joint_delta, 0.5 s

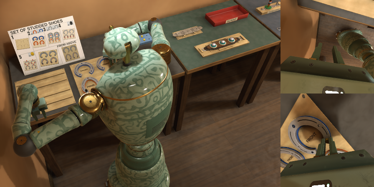R joints 91 46 -96 109 -128 97 87, 457 -202 34, 1 0 -100, -79 -62 -1, 13. L joints 119 90 -109 128 127 -111 52, 342 400 126, 0 0 -100, -38 -92 0, 35. Torso joints 312. Base. Camera -628 595 1303, 46 -45 -77, -71 -71 -1

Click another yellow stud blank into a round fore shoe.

R502502500503501502500513 B500500500
